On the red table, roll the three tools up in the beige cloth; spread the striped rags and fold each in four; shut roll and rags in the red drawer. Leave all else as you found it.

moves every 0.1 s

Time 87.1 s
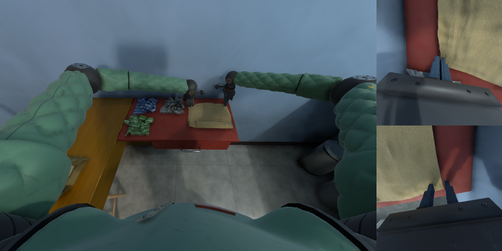C552 R569666432500600500502500600027e643568337 L502667430501596528497528404002e394569363 E500552

hold
R498502499499501500500
R498504499498501500500
R498503498
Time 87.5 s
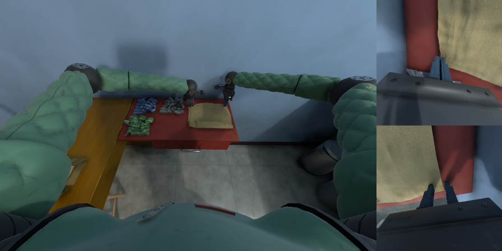C552 R569667432500600499503501600027e642569337 L502667430501596528497528404002e394569363 E500552

hold
hold
hold
R499499500
R499501500
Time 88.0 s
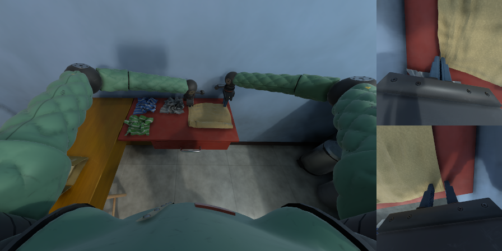C552 R569668432500600499503501600027e642569337 L502667430501596528497528404002e394569363 E500552

R499502499
R500503499
hold
hold
R500502499
